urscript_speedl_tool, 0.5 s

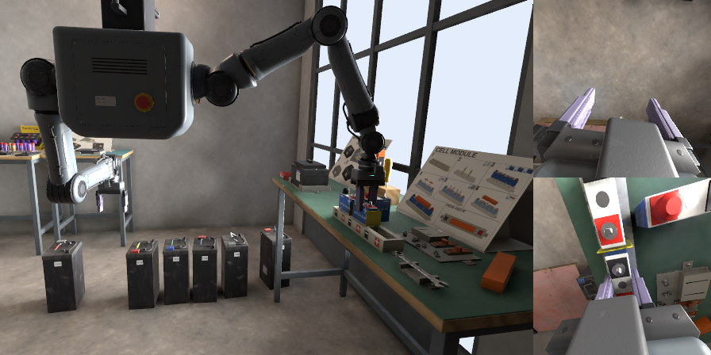R 327 273 993, 0 100 0, 98 0 20, 32. L -668 424 1364, 0 100 0, 100 0 7, 94. Base. Camera 1175, 1 19 98, 100 -3 0

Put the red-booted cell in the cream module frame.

speedl(in_tool([0.000, 0.000, 0.002, 0.00, 0.00, 0.00]), a=5) # right
rq_move(137) # right
speedl(in_tool([0.000, 0.000, 0.000, 0.00, 0.00, 0.00]), a=5) # left
rq_move(0) # left
set_base([0.000, 0.000, 0.000])
